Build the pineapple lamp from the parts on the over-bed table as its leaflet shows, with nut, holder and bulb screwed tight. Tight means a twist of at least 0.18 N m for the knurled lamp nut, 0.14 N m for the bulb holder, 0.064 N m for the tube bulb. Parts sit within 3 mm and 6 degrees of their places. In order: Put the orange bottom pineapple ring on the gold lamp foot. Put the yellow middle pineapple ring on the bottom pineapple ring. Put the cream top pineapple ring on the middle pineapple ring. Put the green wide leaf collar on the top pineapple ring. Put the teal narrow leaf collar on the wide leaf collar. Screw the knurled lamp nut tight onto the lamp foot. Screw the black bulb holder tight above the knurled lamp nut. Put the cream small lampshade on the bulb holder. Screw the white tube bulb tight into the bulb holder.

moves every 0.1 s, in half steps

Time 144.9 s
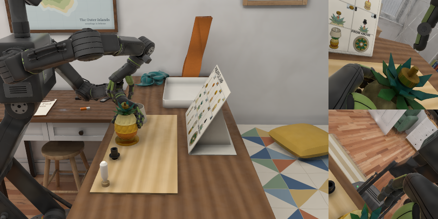C523 R458610551500600501409501459042t514518625i524575626m506576626r490540566l478539559e441551496 L461640557487547413401499515092t516510624i521404626m504401626r488401623l472407607e394638651

R491498459500400498500e491432566
R490502457500398498500e487440555
R490502457498400500500e485448541
R490504457498400500500e488464524
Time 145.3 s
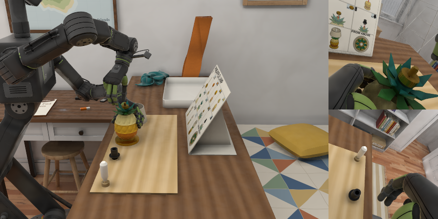C523 R456610542500600500462501408042t514518625i524575626m506576626r490540566l478539559e436539497 L461640557487547413401500515092t516510624i521404626m504401626r488401623l472407607e394638651

R491508459500402500500e491478508
R493518459500402500500e491486495
R493528459500406498500
R493544459500404498500
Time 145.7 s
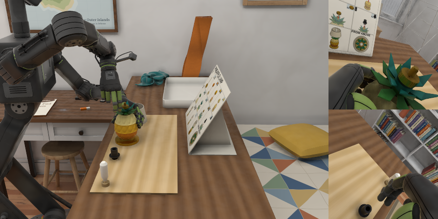C523 R455613535500600501525501403042t514518625i524575626m506576626r490540566l478539559e431537485 L461640557487547413401500515092t515510624i521404626m504401626r488401623l472407607e394638651

R495558458500404498500
R494570456500404498500 Lt496472504r501503500
R494574456500402498500e485564438
R492574457500400500500e464606409
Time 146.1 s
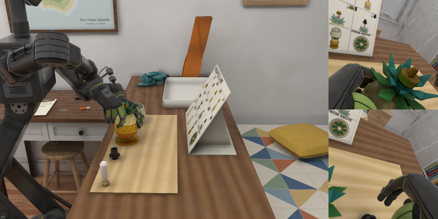C523 R452629527500600500588500453042t514518625i524575626m506576626r490540566l478539559e423549465 L461640557487547413401499515092t515510624i521404626m504401626r488401622l472407607e394638651

R494574456500402500500e437620406
R497568458502412498500e424598426
R497558462502428498500e440556458
R499542472502448498500e473526486
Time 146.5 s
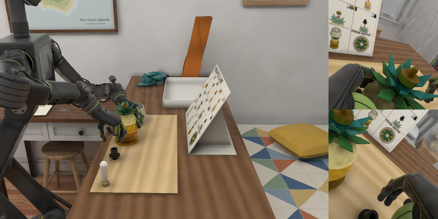C523 R451642520500600500599500512042t514518625i524575626m506576626r490540566l478539559e399572444 L461639557487547413401499515093t515510624i521404626m504401626r488401622l472407607e394638651

R501526482502470500500e504512501
R502514489500486500500
hold
hold
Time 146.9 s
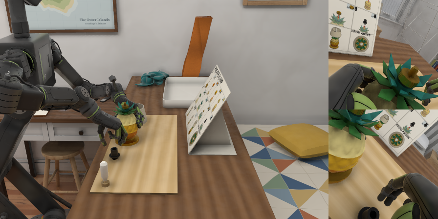C523 R451644519501600500598499522042t514518625i524575626m506576626r490540566l478539559e394574442 L461639557487547413401499515093t515510624i521404626m504401626r488401622l472407607e394638651

hold
hold
R501508494
R503516495
R503526495
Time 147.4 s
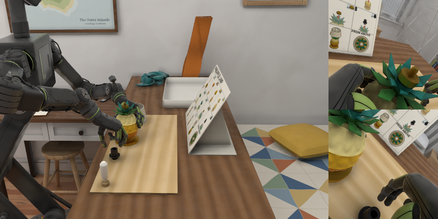C523 R451646519501600500598499522042t514518625i524575626m506576626r490540566l478539559e394574442 L461639557487547413401499515093t515510624i521404626m504401626r488401622l472407607e394638651

R503536495
R503538495
R501532496
R501522496
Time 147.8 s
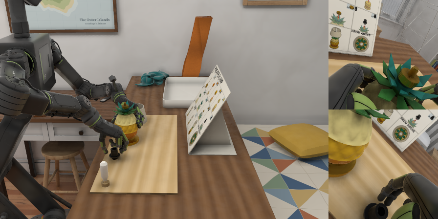C523 R452653519501600500598500522042t514518625i524575626m506576626r490540566l478539559e397576443 L461639557487547413401499515093t515510624i521404626m504401626r488401622l472407607e394638651

R501514496
hold
Li500522501m501511500r499504500
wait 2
R502502498t501513500i500487500m500487500
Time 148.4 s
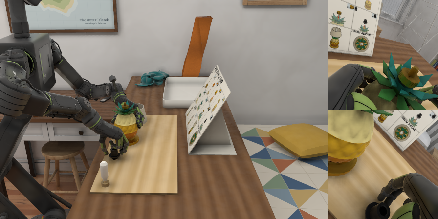C523 R452654519501600500598499522042t514518625i524575626m506576626r490540566l478539559e398576444 L461640557487547413401499515093t516510624i522404626m505401626r487402622l472407607e394638651

R502502500
Rt500510500i500490500m500491500 Lm500511500r501505501
Rt500506499i500497499m500497499l501500500
Rt501511497i499495498m500496498r500500497l501500498
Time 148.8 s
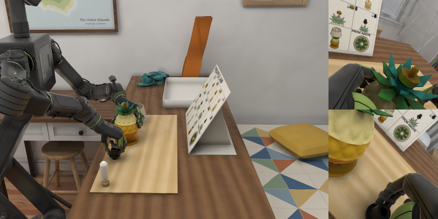C523 R452654519501600500598499522021t515528625i524565626m506565626r490540566l479539559e399576444 L461640557487547413401499515093t516510624i522404626m505401626r488402622l472407607e394638651

Rt502518494i499492497m500493496
Rr500500497l501500497
Rt502517495i498490497m500491497r500500497
Rl501501498
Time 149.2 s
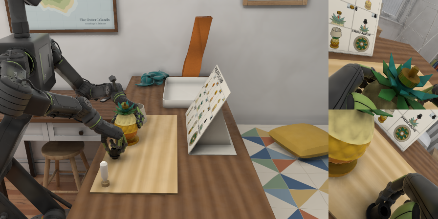C523 R452654519501600500598499522019t515530624i524565625m507564625r490540562l479539556e399576444 L461640557487547413401499515093t516510624i522404626m505401626r488402622l472407607e394638651

Rr500500497l500500498
Ri499490497r500500497l500500498
R499496496
R500486498r500501497l500501498
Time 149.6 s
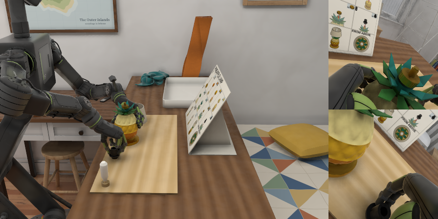C523 R452653519501600500598499522019t515530624i524564625m507564625r490540559l479540554e398576444 L461640557487547413401499515093t516510624i522404626m505401626r488402622l472407607e394638651

R502470502502496500500
R505454507502492502500
R507434517500486502500r500501499l500501499
R509420527500480500500
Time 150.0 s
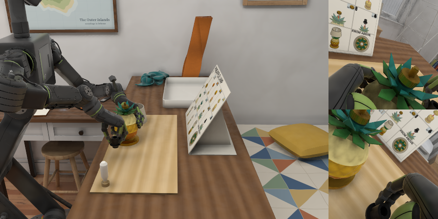C523 R453640523501600500596499529019t515530624i524564625m507564625r490541557l478541552e397574443 L461640557487547413401499515093t516510624i522404626m505401626r488402622l472407607e394638651

R509410531500478500500
R512408534500476502500r499501499l500501499
R512406536500474502500
R512412536500474500500
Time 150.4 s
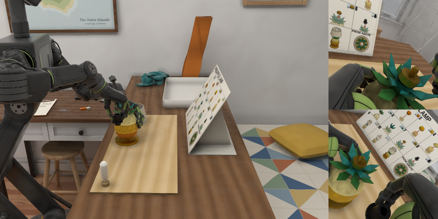C523 R456620532501600500589499546019t515530624i524564625m507564625r490542556l478542551e399568444 L461640557487547413401499515093t516510624i522404626m505401626r488402622l472407607e394638651

R514420542500470500500
R515430548500468502500
R517450548500468502500e581444559
R514472544502470500500e573448558
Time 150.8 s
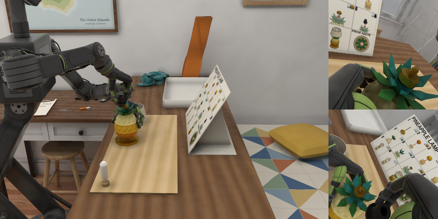C523 R459607543500600500576500565019t515530624i524564625m507564625r489542556l478542551e407561449 L461640557487547413401499515093t516510624i522404626m505401626r488402622l472407607e394638651

R510490533502476500500e567464555
R507500517500484500500e557472549
R505504505
R502502498
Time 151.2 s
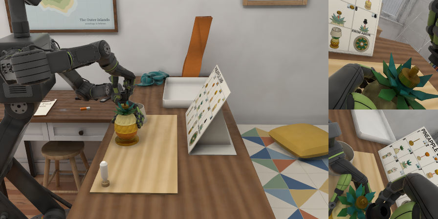C523 R460606547500600500569500572019t515530624i524564625m507564625r489542556l478542551e412559453 L461640557487547413401499515093t516510624i522404626m505401626r488402622l472407607e394638651

R501502494502500500500
R501500494
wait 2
Lt497471504i498522500m499511500
hold
R501500492
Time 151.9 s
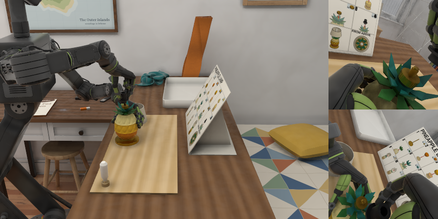C523 R460606547501600500569499572019t515530624i524564625m507564625r489542556l478542551e412559452 L461640557487547413401499515092t516510624i522405626m505401626r488402622l472407607e394638651

hold
hold
hold
R499502504
R498502514
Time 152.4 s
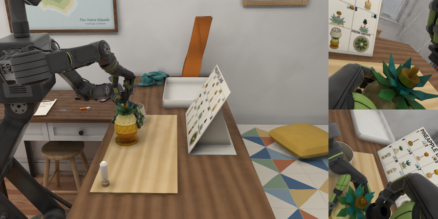C523 R460606547501600500569499572019t515530624i524564625m507564625r489542556l478542551e412559453 L461640557487547413401499515092t516510624i521405625m504401626r488402622l472407607e394638651

R499502527
R499502531
R498504525
R498506514
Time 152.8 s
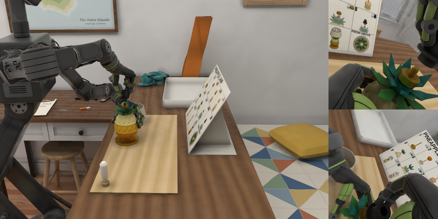C523 R460606554501600500569499572019t515530624i524564625m507564625r489542556l478542551e417557457 L461640557487547413401499515092t516510624i521405625m504401626r488402622l472407607e394638651

R499510504
R499516496
R501518494t503517495
R501516494
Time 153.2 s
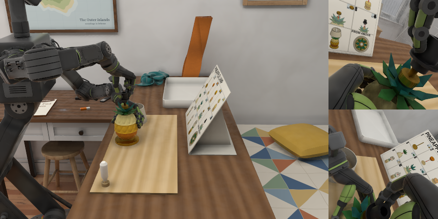C523 R460609555501600500569499572019t515530624i524564625m507564625r489542556l478542551e418558458 L461640557487547413401499515092t516510624i521405625m504401626r488402622l472407607e394638651

R499512496
R499510494
hold
hold
R499506494
